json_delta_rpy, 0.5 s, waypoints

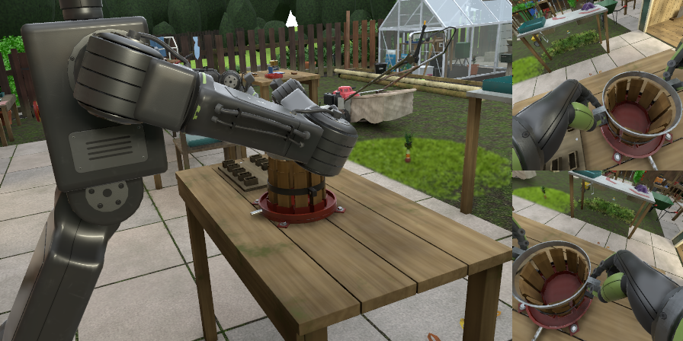R 520 151 941, -1 40 -92, 100 1 -1, 2, tips 19 33 125, 23 56 126, 7 45 62, -10 43 56, -22 42 51. L 516 338 942, -1 -42 -91, -100 0 2, 1, tips 16 -36 124, 16 -59 124, 6 -45 63, -10 -43 56, -22 -42 51. Base. Camera -17 -812 1286, 35 88 -32, 92 -39 -8

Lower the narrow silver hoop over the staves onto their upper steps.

{"right": {"position": {"x": -0.3, "y": 0.8, "z": -12.3}, "rotation": {"roll": 0.0, "pitch": 0.0, "yaw": 0.1}, "grip": 0.00, "thumb": {"thumb_x": 6.1, "thumb_y": 22.6, "thumb_z": -8.8}, "index": {"index_x": -3.6, "index_y": -19.8, "index_z": -9.1}, "middle": {"middle_x": 0.0, "middle_y": -0.2, "middle_z": 0.5}, "ring": {"ring_x": -0.4, "ring_y": -0.4, "ring_z": 0.1}, "little": {"little_x": 0.4, "little_y": 0.0, "little_z": 0.0}}, "left": {"position": {"x": -0.9, "y": -2.3, "z": -13.8}, "rotation": {"roll": 0.0, "pitch": 0.1, "yaw": -0.1}, "grip": 0.00, "thumb": {"thumb_x": 1.7, "thumb_y": -18.1, "thumb_z": -7.1}, "index": {"index_x": 3.1, "index_y": 16.7, "index_z": -6.7}, "middle": {"middle_x": -0.1, "middle_y": -0.1, "middle_z": 0.4}, "ring": {"ring_x": 0.1, "ring_y": 0.3, "ring_z": 0.2}, "little": {"little_x": 0.4, "little_y": 0.0, "little_z": 0.0}}, "base": {"forward": 0.0, "left": 0.1, "turn_left": 0.0}}
